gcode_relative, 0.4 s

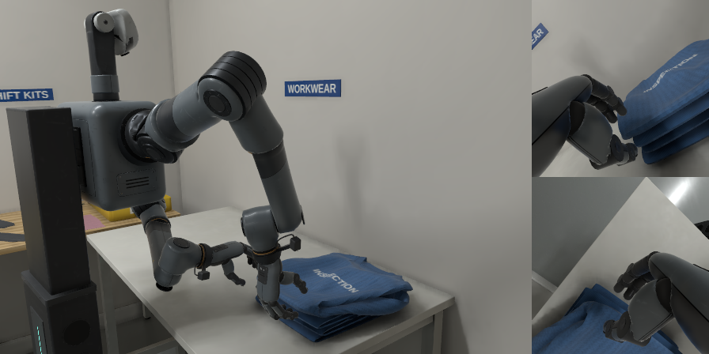R 287 -416 909, 77 -10 -62, -62 6 -78, 42, tips 17 18 123, 26 76 125, 6 76 125, -15 76 121. L 315 -206 904, 57 -6 -82, -81 10 -58, 42, tips 17 -17 123, 26 -76 124, 6 -76 125, -15 -76 121. Base. Camera -388 -1082 1405, 65 73 -20, 75 -67 -3

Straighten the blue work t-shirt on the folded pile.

T1 G91 G1 X2.4 Y-1.2 Z46.5 A0.6 B8.8 C-0.1 S42.0
T2 G91 G1 X1.0 Y-1.5 Z47.2 A0.8 B8.5 C0.0 S41.9
